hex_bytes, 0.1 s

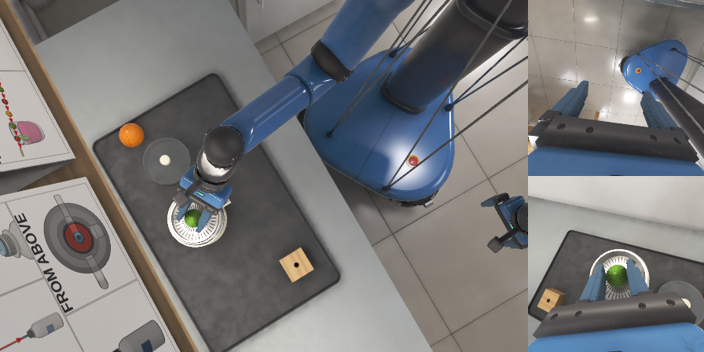R -145 1177 27, -35 73 -59, -86 1 52, 38. L 560 1298 23, -1 100 -3, -46 2 89, 94. Base. Camera 1354, 1 99 10, 100 -1 0

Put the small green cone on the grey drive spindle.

7DB8058298008008009C6800800800800800800000800800800
